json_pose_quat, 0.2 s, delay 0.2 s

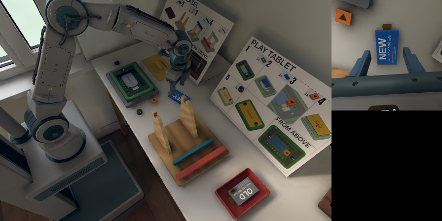R 561 -96 820, -1 0 -100, 95 32 -1, 62. Camera 173 -568 1473, 34 49 -80, 81 -58 -2
{"arm": {"position": [0.561, -0.096, 0.820], "rotation": [0.004, -0.581, -0.814, 0.003], "gripper": 0.062}}

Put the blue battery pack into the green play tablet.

{"arm": {"position": [0.562, -0.101, 0.810], "rotation": [0.000, -0.592, -0.806, 0.003], "gripper": 0.066}}
